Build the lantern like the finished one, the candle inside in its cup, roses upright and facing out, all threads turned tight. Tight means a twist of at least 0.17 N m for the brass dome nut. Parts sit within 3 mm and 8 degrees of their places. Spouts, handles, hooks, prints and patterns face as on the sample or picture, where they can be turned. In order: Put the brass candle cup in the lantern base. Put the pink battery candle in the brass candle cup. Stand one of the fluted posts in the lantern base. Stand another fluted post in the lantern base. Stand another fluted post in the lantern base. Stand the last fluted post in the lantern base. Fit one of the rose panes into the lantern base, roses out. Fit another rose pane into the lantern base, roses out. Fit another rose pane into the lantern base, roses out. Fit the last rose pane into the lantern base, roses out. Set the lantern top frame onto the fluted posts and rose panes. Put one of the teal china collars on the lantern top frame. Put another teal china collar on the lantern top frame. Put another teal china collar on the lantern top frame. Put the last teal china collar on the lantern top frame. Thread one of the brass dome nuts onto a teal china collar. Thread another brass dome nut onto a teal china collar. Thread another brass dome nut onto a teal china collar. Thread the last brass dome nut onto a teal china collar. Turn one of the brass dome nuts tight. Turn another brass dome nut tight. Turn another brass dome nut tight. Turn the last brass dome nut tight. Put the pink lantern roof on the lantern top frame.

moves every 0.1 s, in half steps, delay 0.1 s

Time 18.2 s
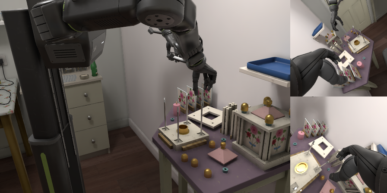C522 R544581461499600500572501569049t512508604i520570605m505570605r492533555l482532550e505502384 L528575547500600500451500587046t513490604i520432605m505431605r492466556l482467550e454511602

R527438386501460498500e436504412 L497580453501548498500
R521446392501462498500 L497578453501548498500
R515458412501468498500 L499578454501550498500
R507470438500476500500 L498580456500550500500
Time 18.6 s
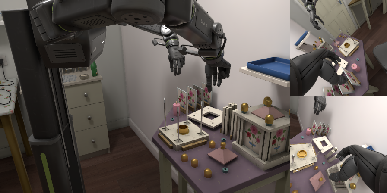C522 R549571442500600500555500583049t512508604i520570605m505570605r492533555l482532550e494499370 L528588539500600500477500597046t513490604i520432605m505431605r492466556l482467550e463524600

R503484466 L498580456500548500500
R500492486 L498580456500548500500
L497578457501548498500
L497572460501544498500
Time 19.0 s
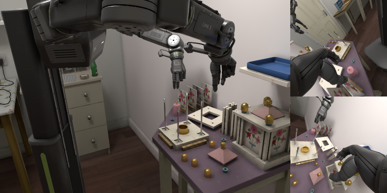C522 R550568437500600500548500588049t512508604i520570605m505570605r492533555l482532550e490502366 L528602532500600500506500600046t513490604i520432605m505431605r492466556l482467550e471537594

L498562470501532498500
L499548480500520500500
L498530489500510500500
hold
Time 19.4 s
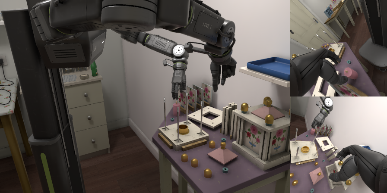C522 R550568436500600500548500588049t512508604i520570605m505570605r492533555l482532550e490502365 L528612527500600500524500597046t513490604i520432605m505431605r492466556l482467550e477545587

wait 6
L497498501
hold
hold
hold
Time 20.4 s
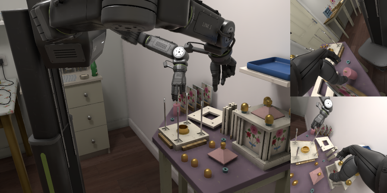C522 R550568436500600500548500588049t512508604i520570605m505570605r492533555l482532550e490502366 L528614527500600500525500597046t513490604i520432605m505431605r492466556l482467550e477547586

L498512499
L498528499
L498548499
L500560500499500497500
L500556500
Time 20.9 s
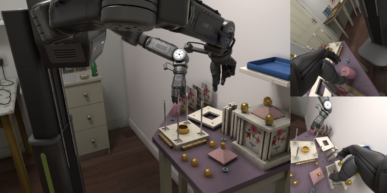C522 R550568436500600500548500588049t512508604i520570605m505570605r492533555l482532550e490502366 L528618527500600500525500597046t513490604i520432605m505431605r492466556l482467550e477548585

L499544502
L497526501
hold
hold
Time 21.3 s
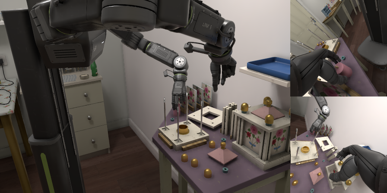C522 R550568436500600500548500588049t512508604i520570605m505570605r492533555l482532550e490502366 L528626527500600500525500597046t513490604i520432605m505431605r492466556l482467550e477552583

Lt500496500i500503500m500503500
Lt500491500i500508500m500508500
Lt500488500i500512500m500512500
Lt500497500i500501500m500501500
